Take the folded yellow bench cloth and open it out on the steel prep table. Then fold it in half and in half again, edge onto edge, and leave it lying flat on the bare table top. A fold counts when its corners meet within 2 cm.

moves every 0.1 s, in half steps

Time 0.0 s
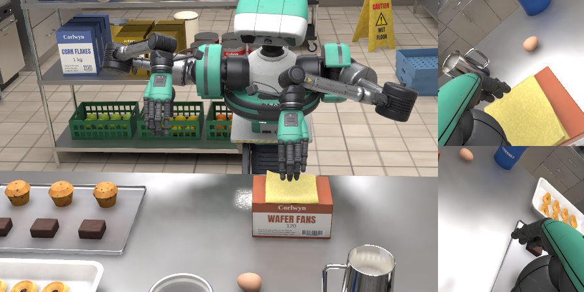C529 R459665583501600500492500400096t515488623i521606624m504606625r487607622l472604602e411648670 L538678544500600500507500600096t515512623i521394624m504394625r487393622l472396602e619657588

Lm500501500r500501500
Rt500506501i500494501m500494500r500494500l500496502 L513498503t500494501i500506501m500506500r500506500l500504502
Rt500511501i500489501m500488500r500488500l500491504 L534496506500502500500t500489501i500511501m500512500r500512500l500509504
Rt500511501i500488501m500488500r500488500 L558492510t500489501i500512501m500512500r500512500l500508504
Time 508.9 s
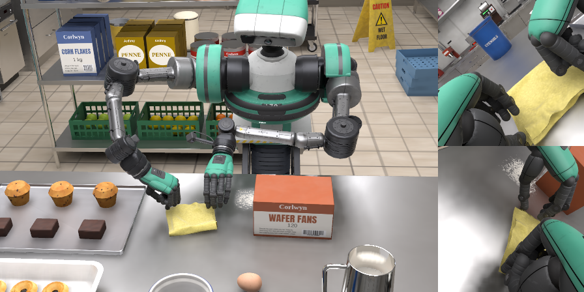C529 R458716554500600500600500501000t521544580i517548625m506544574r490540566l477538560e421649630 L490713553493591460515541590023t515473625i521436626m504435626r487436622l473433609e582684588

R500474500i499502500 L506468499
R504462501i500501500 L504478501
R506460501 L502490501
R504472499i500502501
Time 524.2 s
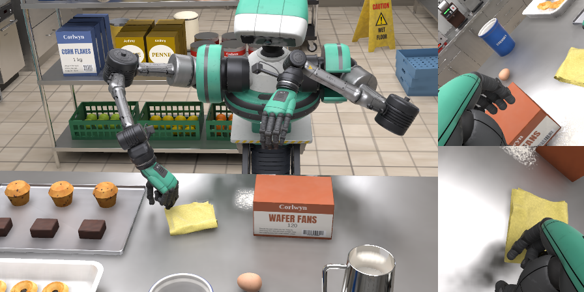C529 R454714556477597505595524479019t515523624i515570625m507543574r490540566l479539559e420643634 L531672565493598484540518590060t515491625i521416626m504416626r487416622l473413609e620667589

R498494500
R498484500
R496474501
R498460500i500499500
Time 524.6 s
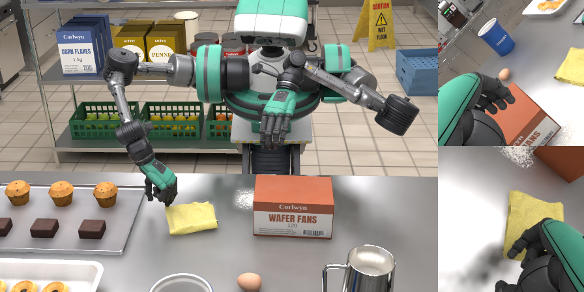C529 R453710556477597505595524479020t515523624i515572625m507543574r490540566l479539559e420642634 L531672565493598484540517590060t515491625i521416626m504416626r487416622l473413609e620667589

R500456500i500498500
R500470500
R500490500
R500498500
hold
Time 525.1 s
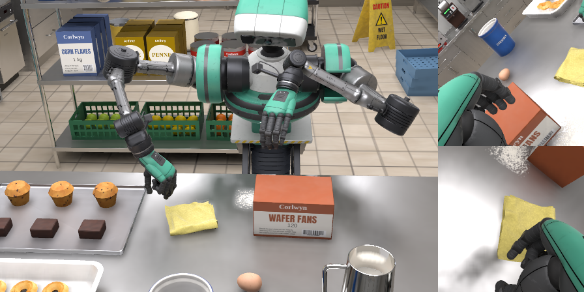C529 R453705556477597505595524479019t515523624i515571626m507543574r490540566l479539559e420641635 L531672565493598484540518590060t515491625i521416626m504416626r487416622l473413609e620667589

R500496502t501497500i500503500
R496478509499504496500t501491500i500508500
R490454517498508490500t500486500i500513500
R486430526494510485500t500483500i500517500
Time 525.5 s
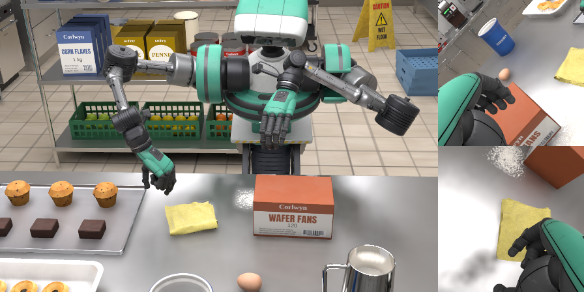C529 R452700557480598505595521476030t515516624i515578626m507543574r490540566l479539559e418641639 L531672565493598484540517590060t515491625i521416626m504416626r487416622l473413609e620667589

R484412535493514481500t500483500i500517500
R480404538495516479500i500511500
R482408537495514481500
R484426529496512484500t500498500
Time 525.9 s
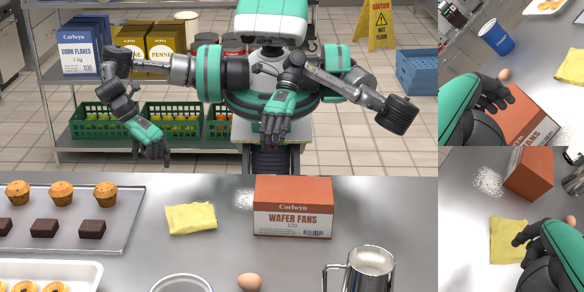C529 R449681565494600501594506466054t515500624i515594626m507543574r490540566l479539559e414644651 L531671566493598484540518590060t515491625i521416626m504416626r487416622l473413609e620667589

R489446521497508488500
R494472510
R499490502501502498500
hold
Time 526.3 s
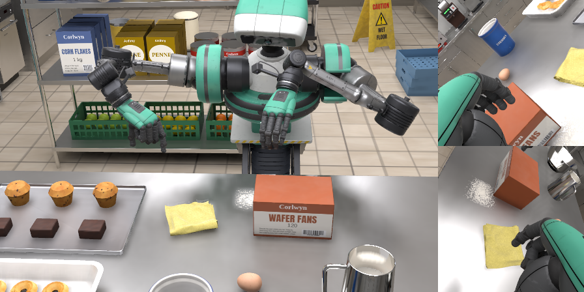C529 R447674568500600500593500462055t515499624i515594626m507543574r490540566l479539559e413646654 L531672565493598484540518590060t515491625i521416626m504416626r487416622l473413609e620668589

hold
hold
hold
hold
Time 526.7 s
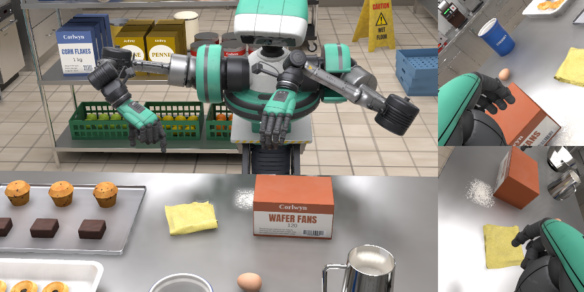C529 R447674568500600500592500462055t515499624i515594626m507543574r490540566l479539559e413646654 L531672565493598484540518590060t515491625i521416626m504416626r487416622l473413609e620667589

hold
hold
hold
hold
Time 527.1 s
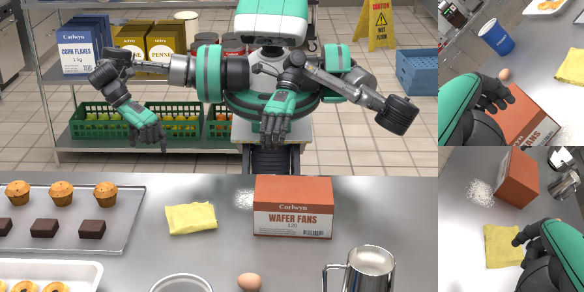C529 R447674568500600500592500462055t515499624i515594626m507543574r490540566l479539559e413646654 L531672565493598484540518590060t515491625i521416626m504416626r487416622l473413609e620667589

done
